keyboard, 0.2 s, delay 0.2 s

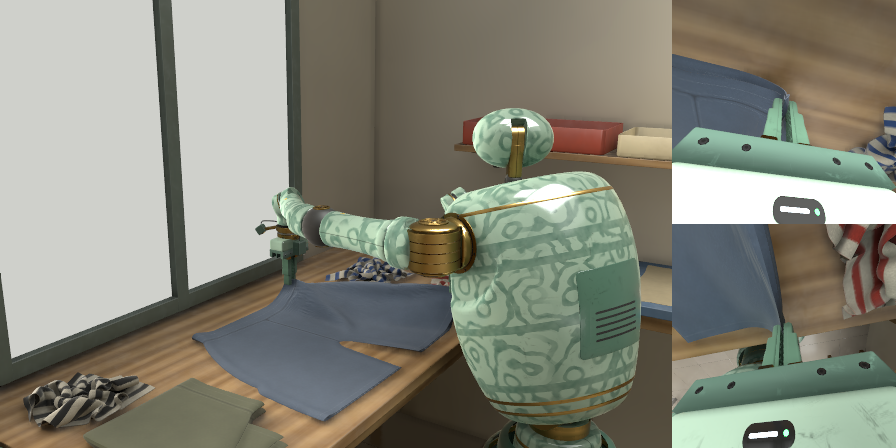R 292 596 1683, -1 100 -1, 56 1 83, 2. L -129 625 1840, -1 100 -1, 56 2 83, 8. Base. Camera 685, 0 25 97, 100 1 0

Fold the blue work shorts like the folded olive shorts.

R> r2 s1 x1 L> r2 x4
